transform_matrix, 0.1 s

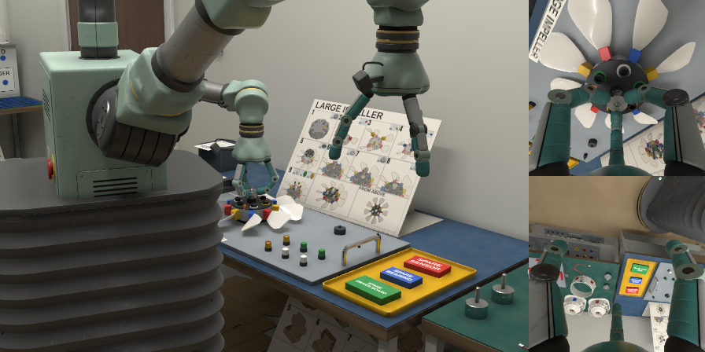R 389 -347 343, 0 0 -100, 0 100 0, 142, tips 0 -82 147, 71 41 147, -71 41 147. L 419 341 77, 0 0 -100, -6 100 0, 22, tips 0 20 132, 16 -9 132, -16 -10 132. Base. Camera -135 -1200 584, 34 90 -27, 93 -36 0
right matrix: -1.000 0.000 0.000 0.389 0.000 1.000 0.002 -0.347 0.000 0.002 -1.000 0.343; gripper: 0.142; thumb: 0.000 -0.082 0.147; index: 0.071 0.041 0.147; middle: -0.071 0.041 0.147
left matrix: -0.998 -0.058 -0.002 0.419 -0.058 0.998 0.000 0.341 0.002 0.001 -1.000 0.077; gripper: 0.022; thumb: 0.000 0.020 0.132; index: 0.016 -0.009 0.132; middle: -0.016 -0.010 0.132
base: 0.000 0.000 0.000

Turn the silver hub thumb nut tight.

right matrix: -1.000 0.000 -0.001 0.389 0.000 1.000 0.003 -0.347 0.001 0.003 -1.000 0.343
left matrix: -0.807 0.590 -0.003 0.419 0.590 0.807 0.001 0.340 0.003 -0.001 -1.000 0.077; gripper: 0.007; thumb: 0.000 0.004 0.121; index: -0.004 0.002 0.116; middle: 0.004 0.003 0.115
